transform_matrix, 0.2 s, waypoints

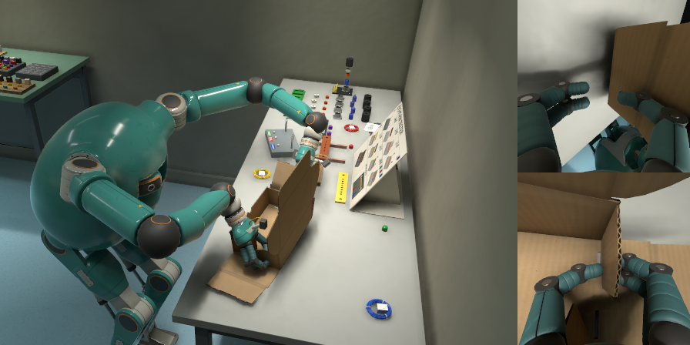R 558 -101 8, 62 -11 -78, -8 -99 8, 0, tips 0 -9 129, 12 9 132, -12 7 125. L 555 181 76, -8 -62 -78, -9 -78 62, 35, tips 0 26 129, 12 -26 131, -12 -26 131. Base. Camera 844 -1061 943, -27 80 -53, 94 34 3
right matrix: 0.782 -0.079 0.618 0.558 -0.010 -0.993 -0.114 -0.101 0.623 0.083 -0.778 0.008; gripper: 0.000; thumb: 0.000 -0.009 0.129; index: 0.012 0.009 0.132; middle: -0.012 0.007 0.125
left matrix: 0.993 -0.094 -0.075 0.555 -0.121 -0.776 -0.620 0.181 0.000 0.624 -0.781 0.076; gripper: 0.035; thumb: 0.000 0.026 0.129; index: 0.012 -0.026 0.131; middle: -0.012 -0.026 0.131
base: 0.000 0.000 0.000

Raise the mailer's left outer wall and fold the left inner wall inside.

right matrix: 0.775 -0.101 0.624 0.558 -0.003 -0.988 -0.157 -0.101 0.632 0.119 -0.766 -0.008; thumb: 0.000 0.004 0.121; index: 0.012 -0.004 0.124; middle: -0.012 -0.002 0.124
left matrix: 0.992 -0.104 -0.075 0.552 -0.128 -0.786 -0.605 0.153 0.004 0.610 -0.792 0.075; gripper: 0.037; thumb: 0.000 0.028 0.130; middle: -0.012 -0.027 0.131
